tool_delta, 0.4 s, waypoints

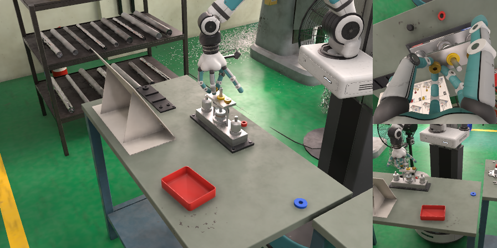R 85 693 1335, 8 100 -3, -66 3 -75, 21, tips 0 -19 145, 99 -32 140, 11 16 147, -10 14 146, -99 -32 140. Base. Camera 857, -2 54 84, 100 3 0

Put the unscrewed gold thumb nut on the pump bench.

R500499494502500483485t500510495i500499499m494490495r505493496l508503505 B500500500
